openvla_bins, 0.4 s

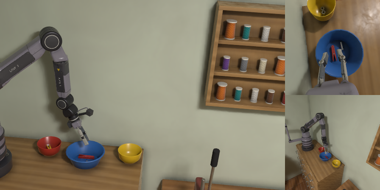R -250 198 1724, 40 86 31, 1 33 -94, 27. Camera 1042, 5 -90 -44

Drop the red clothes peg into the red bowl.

122 129 128 128 126 132 75
